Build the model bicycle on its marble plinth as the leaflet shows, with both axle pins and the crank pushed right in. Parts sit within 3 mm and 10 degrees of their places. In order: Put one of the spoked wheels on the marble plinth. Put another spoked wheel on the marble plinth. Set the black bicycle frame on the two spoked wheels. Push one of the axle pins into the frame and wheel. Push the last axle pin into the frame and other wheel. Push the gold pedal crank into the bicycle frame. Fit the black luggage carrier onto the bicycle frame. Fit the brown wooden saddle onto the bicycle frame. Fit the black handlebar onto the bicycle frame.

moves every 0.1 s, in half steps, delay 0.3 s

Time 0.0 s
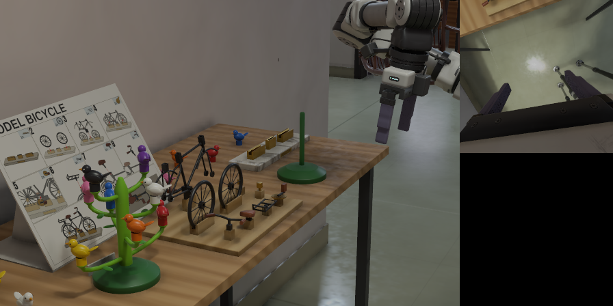C517 R574601592486599502551505586110e571562679

hold
R483504503502500501500
R459512508503500503500
R430522514506500507500
R408530520508500510500
R393534524508498512500e496522509
R388534524508498512500e494524508
R387534526509498513500e495520506
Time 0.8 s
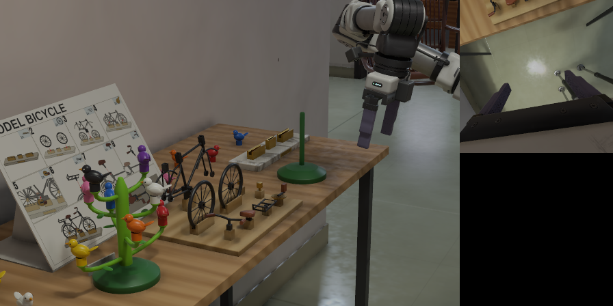C517 R561605595482598506551504586110e571563681

R387536526509500515500
R389536527509500515500
R389536527509498513500
R389536527509498513500
R389538527509498513500
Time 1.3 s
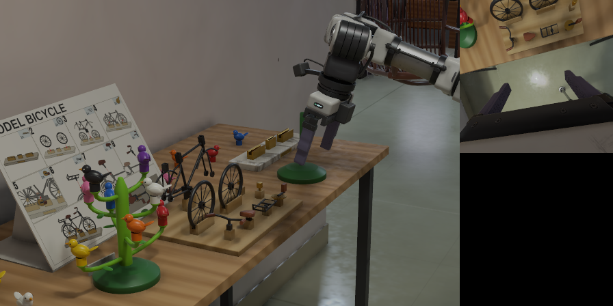C517 R532615602471595514550503587110e569569682

R389538527507500514500
R391536528507500514500
R404534523508498512500
R424532518507498510500
R449528512505498509500
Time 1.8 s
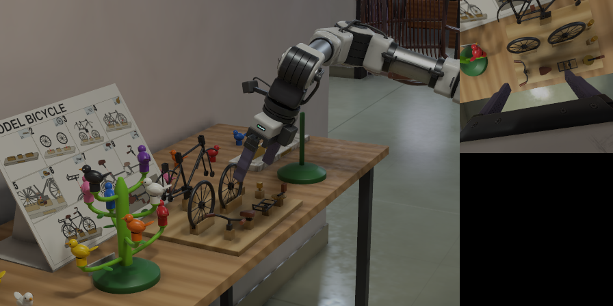C517 R503624610461590521549501587110e566573679

R472522509
R489514506
hold
hold
R501500498
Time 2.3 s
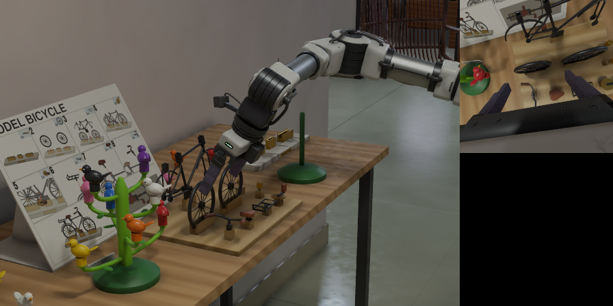C517 R491630613456587524548500588110e564577677

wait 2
R497502501
R488516503
R478532505
R471542507
R467544509
R474538508
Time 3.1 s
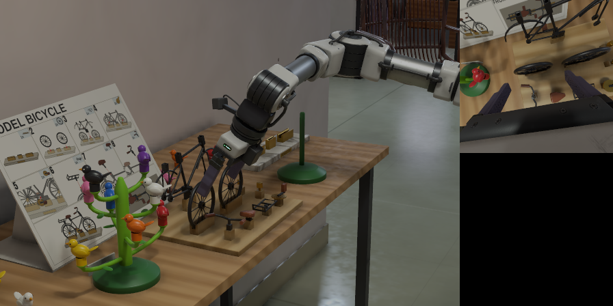C517 R490633613456586524548500588110e564579676

R481534507
R486526507
R489522506
R494514504
hold
